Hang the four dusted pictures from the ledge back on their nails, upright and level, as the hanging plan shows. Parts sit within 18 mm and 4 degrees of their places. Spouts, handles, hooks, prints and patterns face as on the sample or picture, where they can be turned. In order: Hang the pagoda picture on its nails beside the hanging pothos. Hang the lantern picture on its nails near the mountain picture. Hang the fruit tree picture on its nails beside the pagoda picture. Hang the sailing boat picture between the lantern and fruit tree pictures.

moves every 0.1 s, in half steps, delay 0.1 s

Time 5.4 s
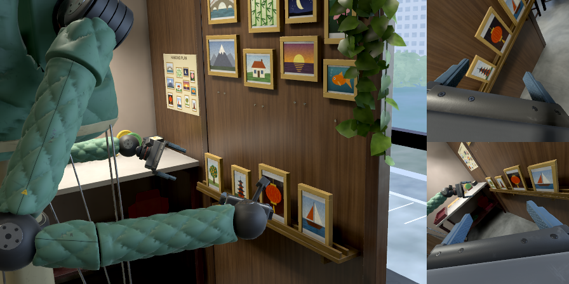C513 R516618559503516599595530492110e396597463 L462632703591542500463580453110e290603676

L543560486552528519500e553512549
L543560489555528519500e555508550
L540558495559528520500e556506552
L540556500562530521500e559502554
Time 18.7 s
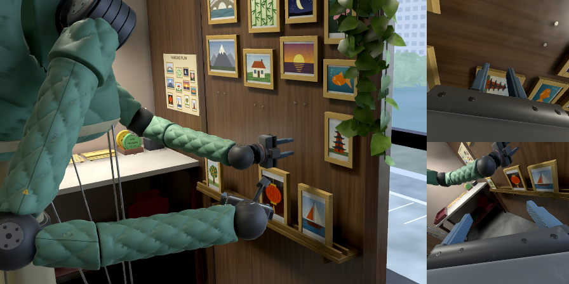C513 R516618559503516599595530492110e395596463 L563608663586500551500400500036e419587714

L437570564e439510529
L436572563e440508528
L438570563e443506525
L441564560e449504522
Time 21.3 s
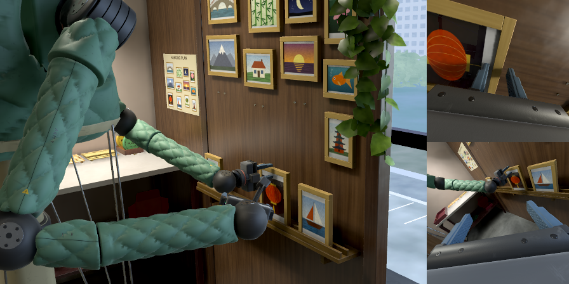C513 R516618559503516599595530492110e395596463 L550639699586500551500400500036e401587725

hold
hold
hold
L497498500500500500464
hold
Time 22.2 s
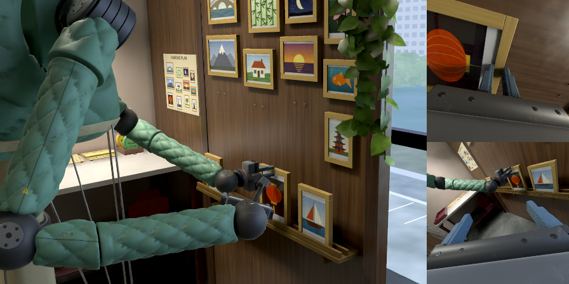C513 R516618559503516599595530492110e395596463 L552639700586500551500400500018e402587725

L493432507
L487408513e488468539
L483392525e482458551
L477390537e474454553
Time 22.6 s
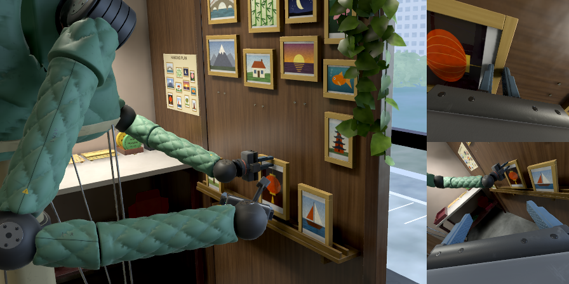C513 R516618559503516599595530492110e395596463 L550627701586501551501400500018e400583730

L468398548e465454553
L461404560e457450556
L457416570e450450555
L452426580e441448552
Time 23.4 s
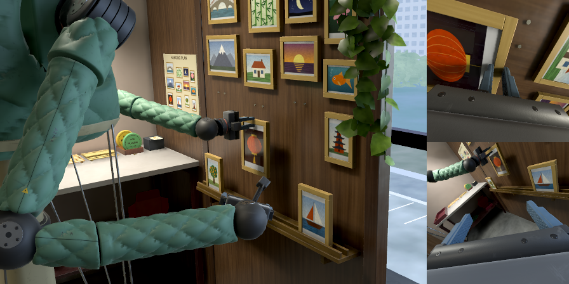C513 R516618559503516599595530492110e395596463 L534593728586501551500400500018e377561753

L445464593e432452530
L444464594e432452528
L442462596e429452525
L442464596e430454520
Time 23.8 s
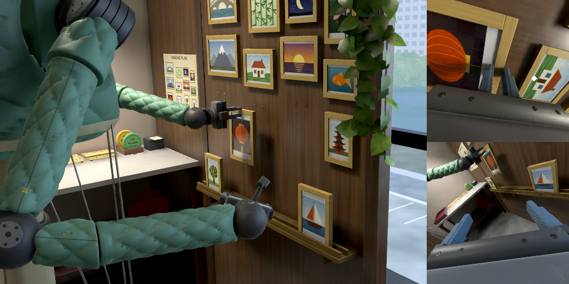C513 R516618559503516599595530492110e396596463 L523586749586500551500400500018e361551761

L445464593e435456516
L444464591e438456513
L444464591e440456511
L444462594e441458508
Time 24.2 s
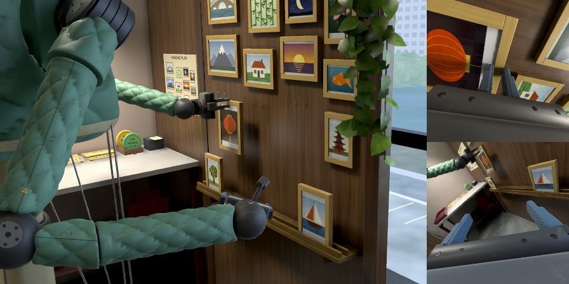C513 R516618559503516599595529492110e396596463 L511579769586500551500400500018e346540765

L449462594e449462505
L454464596e456466504
L462466596e466470502
L473468593e480478503
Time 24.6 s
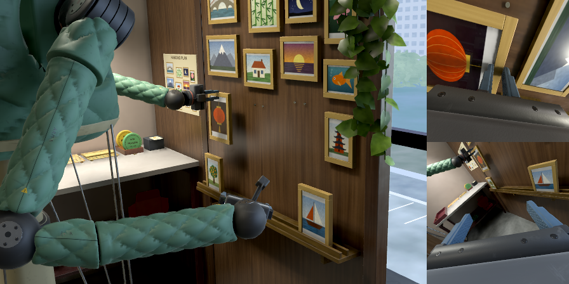C513 R516618559503516599595529492110e396596463 L500572790586500551500400500018e333531766

L488470579e497486503
L499478562
L504484538
L503492514
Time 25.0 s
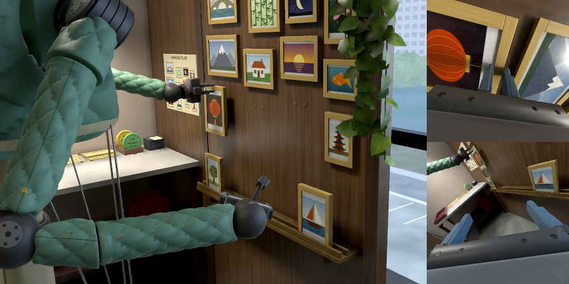C513 R516618559503517599595529492110e396596463 L496567808586500551500400500018e330527766

hold
hold
hold
hold
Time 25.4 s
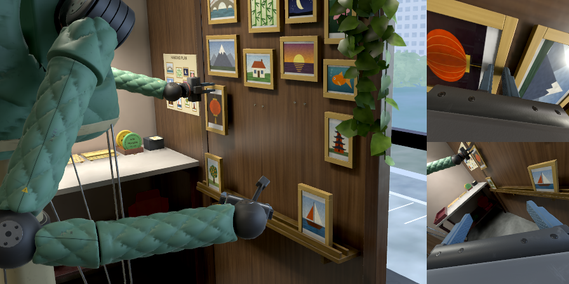C513 R516618559503516599595530492110e396596463 L497567810586500551500400500018e330527766

L503494494
L504494493
hold
hold
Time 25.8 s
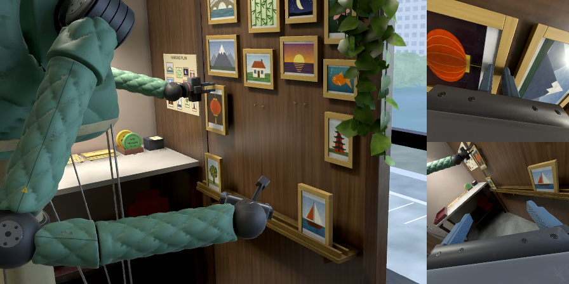C513 R516618559503517599595529492110e396596463 L497567810586500551500400500018e331527766

L499494496
hold
L501494499
L513494504
L524494510
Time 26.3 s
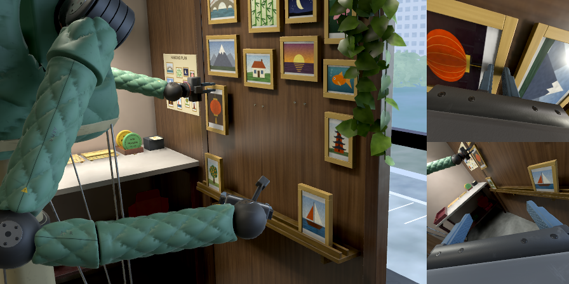C513 R516618559503516599595529492110e396596463 L498567810586500551500400500018e331528766

L527496510
L523496509
L515494507
L510494504
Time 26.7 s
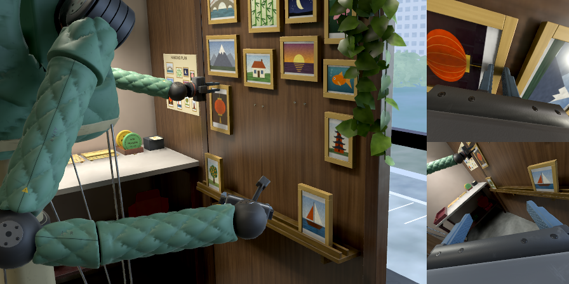C513 R516618559503517599595530492110e396596463 L503567813586500551500400500018e336529767

L506498503
L507502501
L506508500
L506514500
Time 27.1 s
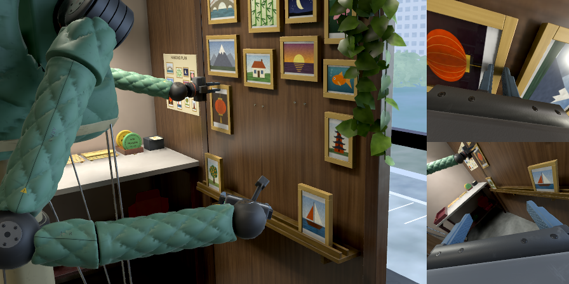C513 R515618559503516599595529492110e396596463 L503567813586500551500400500018e337530767

L504516499
L501514496e510502502
L496504493
L493502490
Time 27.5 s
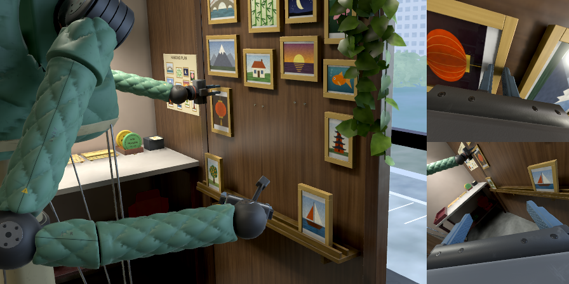C513 R516618559503517599595529492110e396596463 L503570813586499551499400500018e337531767

hold
hold
L494502491499500501518
hold
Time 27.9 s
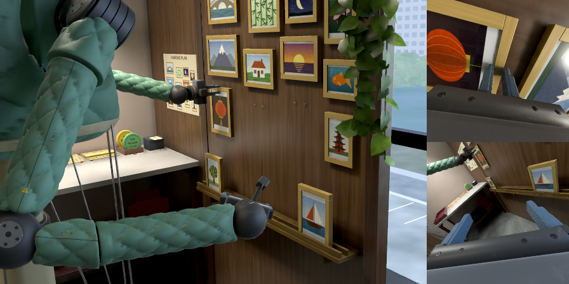C513 R516618559503517599595529492110e396596463 L503570813586499551499400499018e337531767

hold
hold
L494496494
L478496483
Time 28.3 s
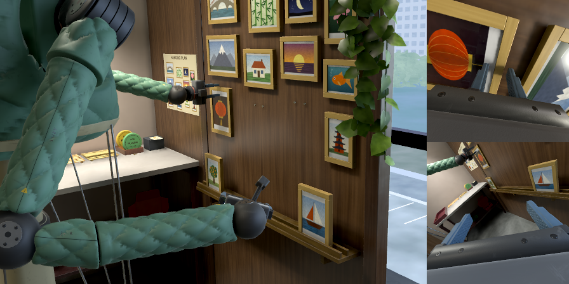C513 R516618559503516599595529492110e396596463 L502571812586500551500400500036e336531767

L458504471
L438524460
L434548453
L447574460e476522487
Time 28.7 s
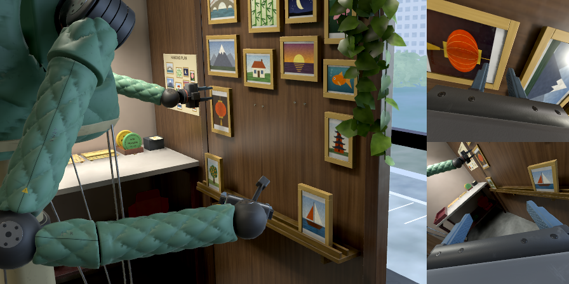C513 R516618559503516599595529492110e396596463 L492575806586500552500400500036e329530765

L464594466e497532489
L478604474e511542489
L485606476e516548487
L485608479e520550486
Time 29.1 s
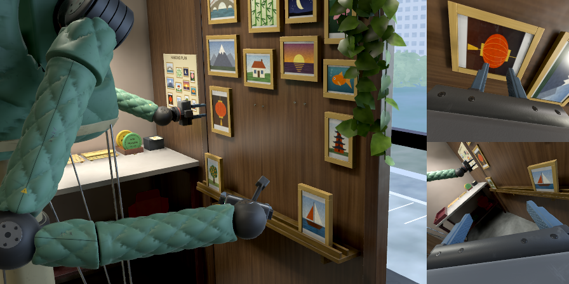C513 R516618559503517599595529492110e396596463 L485595800586500551500400500036e326536763

L483602480
L483604477
L482608476
L482604479e530552482
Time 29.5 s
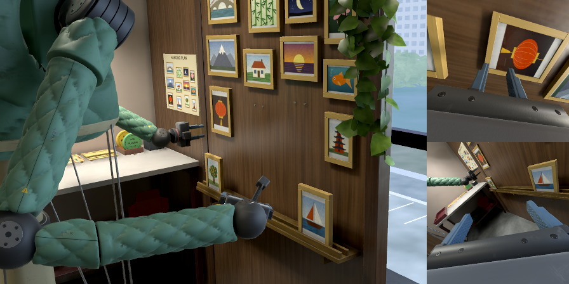C513 R516618559503517599595529492110e396596463 L481619796586500551499400500036e329547759

L485606479e531550481
L487598481e533550479
L487590481
L489566486
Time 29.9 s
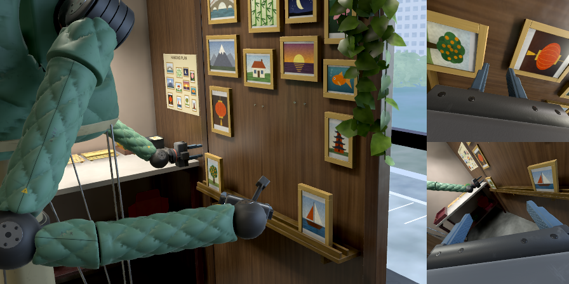C513 R516618559503517599595530492110e396596463 L478641792586500551499400500036e335558755

L490544490
L496520493
hold
hold
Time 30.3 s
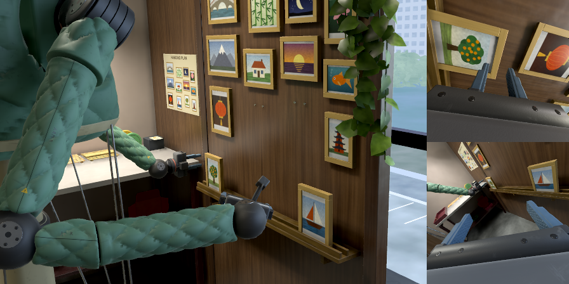C513 R516618559503516599595529492110e396596463 L477650790586500551499400500036e338564752

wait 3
L500494500
hold
L499496499
hold
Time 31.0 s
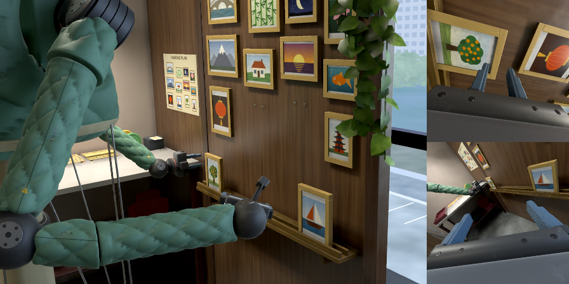C513 R516618559503516599595529492110e396596463 L477650791586500551500400500036e338564752

hold
L515496507
L534496517
L546496525
L548496526
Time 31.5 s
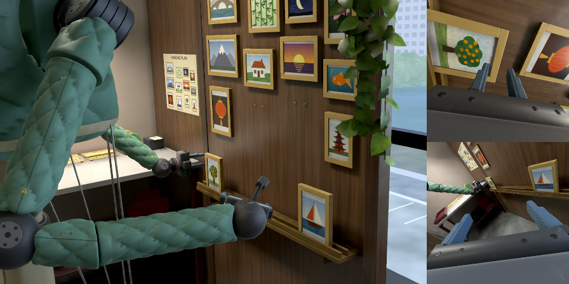C513 R516618559503516599595529492110e396596463 L482650793586500551500400500036e341565752

L544494525e547506502
L535496519
L525494514
L515496507
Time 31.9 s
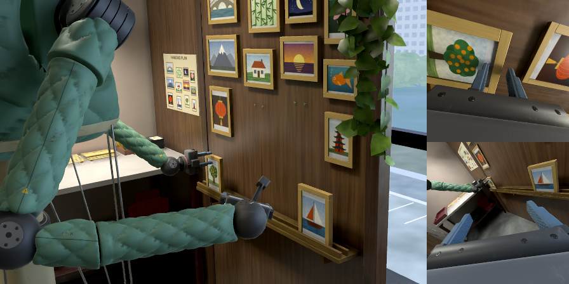C513 R516618559503517599595530492110e396596463 L490650799586500551500400500036e349566752

L507496504
hold
L500496497
hold
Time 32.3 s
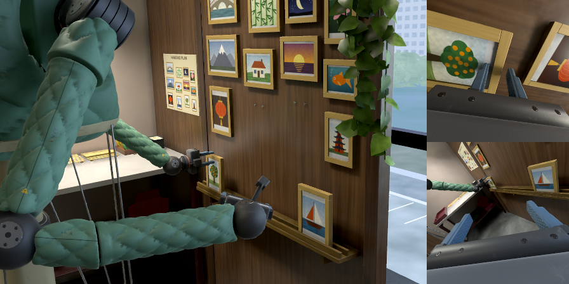C513 R516618559503516599595529492110e396596463 L492650800586500551500400500036e351567752

hold
hold
L500496497500500500464
hold
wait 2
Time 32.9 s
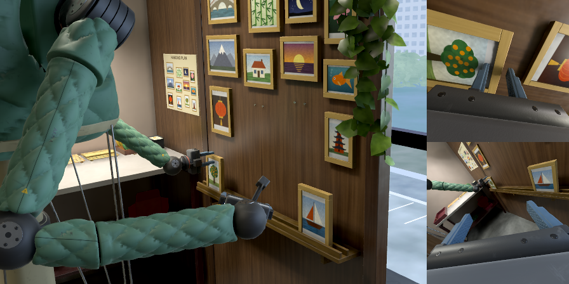C513 R516618559503516599595529492110e396596463 L492650800586500551500400500025e352567752

hold
hold
L500482497
L500460494
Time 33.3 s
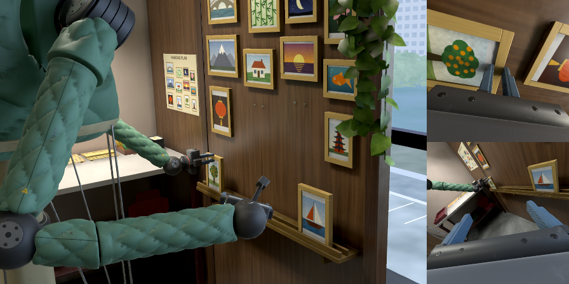C513 R516618559503517599595529492110e396596463 L492650800586500551500400500018e352567752

L504436484
L516418468
L527412448e487472515
L539414434e498478513
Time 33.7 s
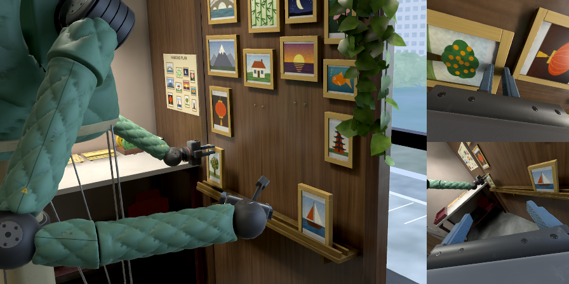C513 R516618559503516599595529492110e396596463 L494636795586500552500400501018e346562754

L546424424e508490506
L549432419e516498502
L549438416e523502500
L552440410e530506499
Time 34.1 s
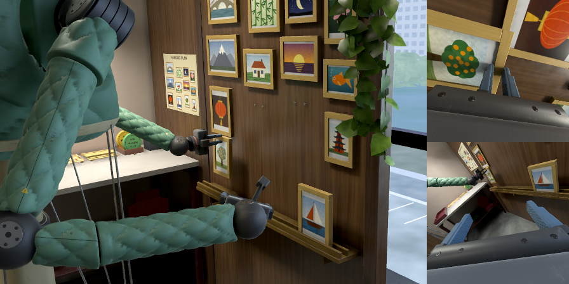C513 R516618559503516599595530492110e396596463 L504622779586500552500400501018e346559756

L552442413e537508498
L552444413e541510496
L553444412e545512495
L553444412e551512495
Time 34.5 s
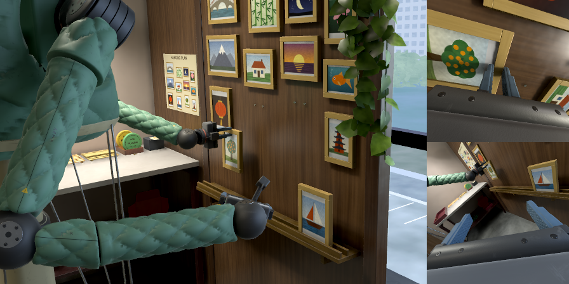C513 R516618559503516599595530492110e396596463 L515610761586500552500400500018e353560756

L553444412e554512492
L551446411e557512489
L551444411e561514488
L550446414e565514487
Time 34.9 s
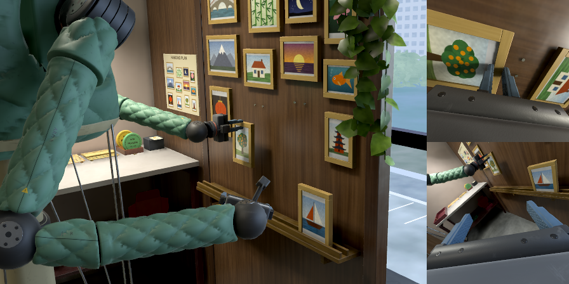C513 R516618559503516599595530492110e396596463 L526599743586500552500400500018e364562754

L553444412e569514485
L552444413e571512481
L550444414e574512478
L550444414e577510475
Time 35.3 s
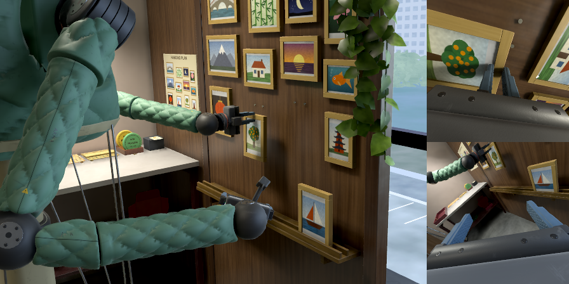C513 R516618559503516599595530492110e396596463 L538588725586500552500400500018e377565751

L551446411e580510473
L552444413e582508470
L553444417e585506467
L558444419e588504464
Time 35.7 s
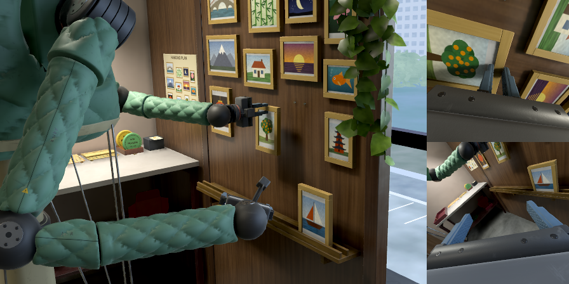C513 R516618559503516599595530492110e396596463 L549577706586500552500400500018e394567746

L560448427e588500461
L563452441e584494463
L560460458
L551468475
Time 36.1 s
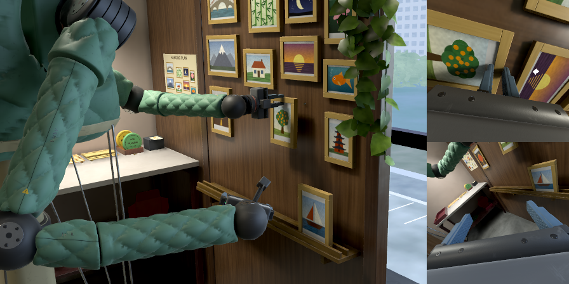C513 R516618559503516599595530492110e395596463 L563567692586500552500400500018e411567738

L531480489
L513488496
hold
hold
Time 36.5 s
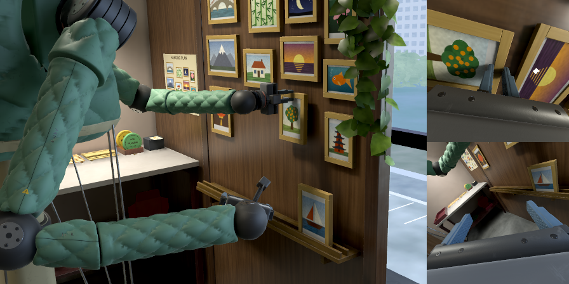C513 R516618559503516599595530492110e395596463 L570564689586500552500400500018e419566734

hold
hold
L496498499
L494498500
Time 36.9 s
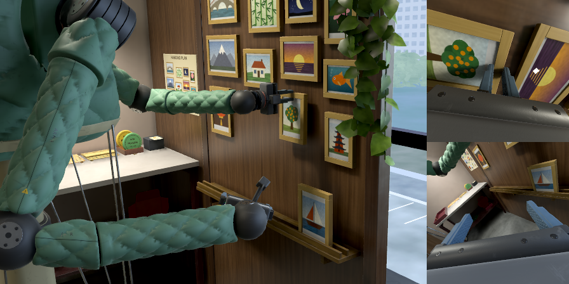C513 R516618559503516599595530492110e395596463 L569564689586500551500400500018e419566734

L493498501
hold
hold
hold
L510496507
